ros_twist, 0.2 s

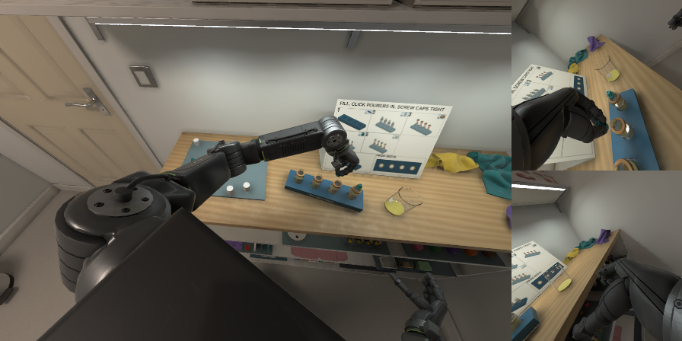R 411 -273 919, 77 54 -34, 57 -82 -1, 81, tips 13 -10 103, 18 89 104, 4 90 105, -11 90 102, -24 88 86. L 584 13 992, 0 0 -100, -65 76 0, 4, tips 13 -30 104, 20 -44 105, 5 -50 106, -8 -35 49, -18 -35 44. Base. Head 36 52. Camera 114 43 1474, 50 36 -79, 59 -81 0

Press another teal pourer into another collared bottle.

right_twist: {linear: {x: 0.000, y: 0.000, z: 0.000}, angular: {x: 0.00, y: 0.00, z: 0.00}}
right_gripper: {position: 0.081}
right_thumb: {thumb_x: 0.000, thumb_y: 0.000, thumb_z: 0.000}
right_index: {index_x: 0.000, index_y: 0.000, index_z: 0.000}
right_middle: {middle_x: 0.000, middle_y: 0.000, middle_z: 0.000}
right_ring: {ring_x: 0.000, ring_y: 0.000, ring_z: 0.000}
right_little: {little_x: 0.000, little_y: 0.000, little_z: 0.000}
left_twist: {linear: {x: -0.006, y: -0.016, z: -0.036}, angular: {x: 0.00, y: 0.00, z: -0.10}}
left_gripper: {position: 0.000}
left_thumb: {thumb_x: 0.000, thumb_y: 0.000, thumb_z: 0.000}
left_index: {index_x: 0.000, index_y: 0.000, index_z: 0.000}
left_middle: {middle_x: 0.000, middle_y: 0.000, middle_z: 0.000}
left_ring: {ring_x: 0.000, ring_y: 0.000, ring_z: 0.000}
left_little: {little_x: -0.002, little_y: 0.005, little_z: 0.004}
cmd_vel: {linear: {x: 0.000, y: 0.000}, angular: {z: 0.00}}
head: {pan: 0.00, tilt: 0.00}
